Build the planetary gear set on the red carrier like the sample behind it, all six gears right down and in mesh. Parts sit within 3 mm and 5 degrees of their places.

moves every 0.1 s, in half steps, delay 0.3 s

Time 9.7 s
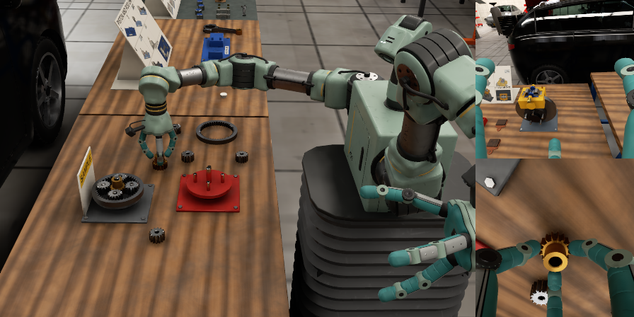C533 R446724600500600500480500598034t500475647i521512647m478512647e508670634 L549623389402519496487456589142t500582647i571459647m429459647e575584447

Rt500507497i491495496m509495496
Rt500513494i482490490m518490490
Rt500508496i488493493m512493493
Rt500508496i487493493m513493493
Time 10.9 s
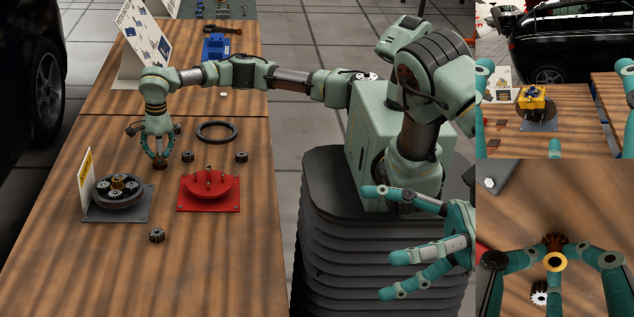C533 R446724600500600500480500598022t500481645i516509646m483509646e508670634 L549623389402519496487456589142t500582647i571459647m429459647e576584447

R529410480i481489489m520490489
R551404460500498500500e507456509
R572412443
R589430428500496500500
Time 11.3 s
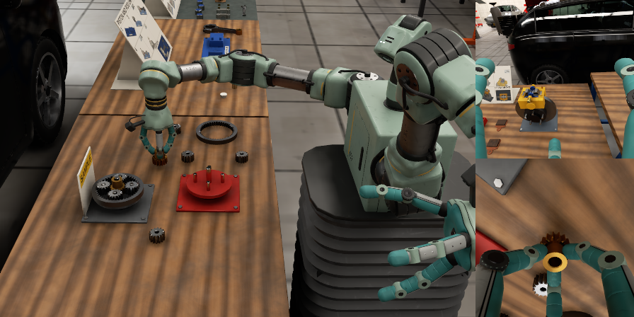C533 R447716599499600500480500598022t500482645i516510646m483509646e509665634 L549623389402519496487456589142t500582647i571459647m429459647e576584447

R599446419
R603454416500496498500
R605456414
R603462416500496498500
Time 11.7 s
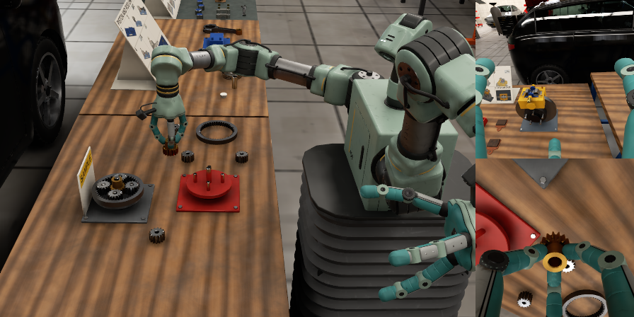C533 R460704589499600500478500598022t500482645i516509646m483509646e510660636 L549623389402519496487456589142t500582647i571459647m429459647e576583447

R600468421
R585484433e486508472
R565504450e486522474
R544514467
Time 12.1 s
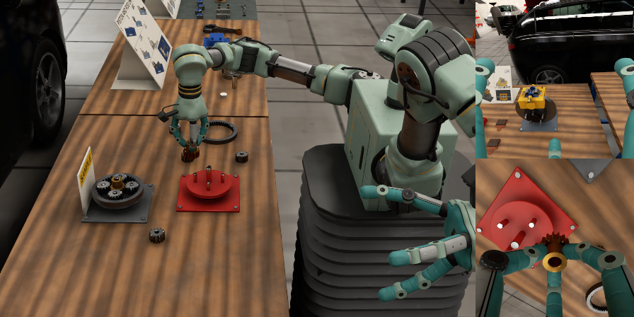C533 R476698575499600500477500597022t500482645i516509645m483509646e509658634 L549623389402519496487456589142t500582647i571459647m429459647e575583447

R524512484i482488489m521491489
hold
hold
R502498502498498500500
